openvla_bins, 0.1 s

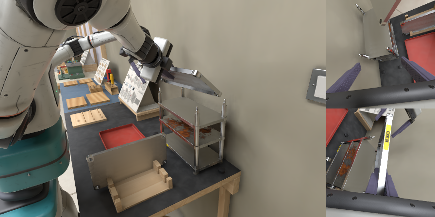R 32 -130 728, 37 12 92, 37 -93 -3, 14. L -41 -173 1002, 51 86 6, -82 51 -27, 127. Base. Camera 582, -5 -92 -38

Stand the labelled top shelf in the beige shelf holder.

126 128 126 124 124 130 0 128 128 128 128 128 128 253 128 128 128
